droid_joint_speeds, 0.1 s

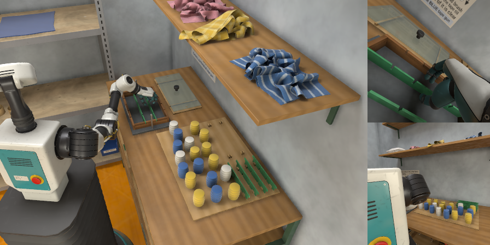R joints 55 -5 50 -42 -81 65, 678 -288 56, 8 -9 -99, 46 -88 12, 34, tips 16 22 125, 24 72 125, 6 71 125, -10 40 66, -21 39 59. Torso joints 319. Base. Camera -713 -611 1116, 76 6 -65, 9 -100 0

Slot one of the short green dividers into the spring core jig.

[0.09, -0.01, 0.15, 0.02, -0.19, -0.15, 0.64, 0.000, 0.000, 0.000, 0.000, 0.000, 0.000, 0.000, 0.000, 0.000, 0.000, 0.000, 0.000, 0.000, 0.000, 0.000, 0.000, 0.000, 0.000, 0.00]
